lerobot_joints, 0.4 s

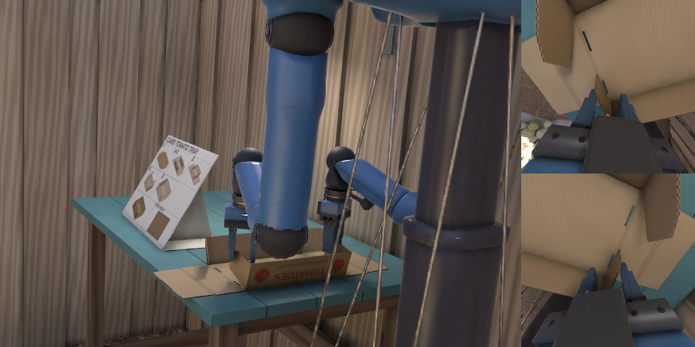R joints -13 -1 111 0 -109 -20, 421 -140 70, 2 1 -100, 54 -84 1, 42. L joints -16 -2 113 -1 -109 -12, 408 128 70, 2 1 -100, -46 -89 -1, 40. Torso joints 717. Base. Camera -868 796 527, 86 -48 -17, -47 -88 7
{"right_j1.pos": -12.6, "right_j2.pos": -0.8, "right_j3.pos": 111.2, "right_j4.pos": 0.0, "right_j5.pos": -108.9, "right_j6.pos": -20.2, "right_grip.pos": 45, "left_j1.pos": -15.5, "left_j2.pos": -2.1, "left_j3.pos": 112.6, "left_j4.pos": -0.7, "left_j5.pos": -109.3, "left_j6.pos": -12.2, "left_grip.pos": 43, "t1.pos": 717.0, "forward.pos": 0.0, "left.pos": 0.0, "turn_left.pos": 0.0}

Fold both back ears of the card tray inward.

{"right_j1.pos": -7.1, "right_j2.pos": -2.8, "right_j3.pos": 119.9, "right_j4.pos": -0.3, "right_j5.pos": -109.2, "right_j6.pos": -13.1, "right_grip.pos": 56, "left_j1.pos": -10.6, "left_j2.pos": -4.8, "left_j3.pos": 122.0, "left_j4.pos": -2.2, "left_j5.pos": -109.7, "left_j6.pos": -4.9, "left_grip.pos": 57, "t1.pos": 717.1, "forward.pos": 0.2, "left.pos": 0.0, "turn_left.pos": 0.0}
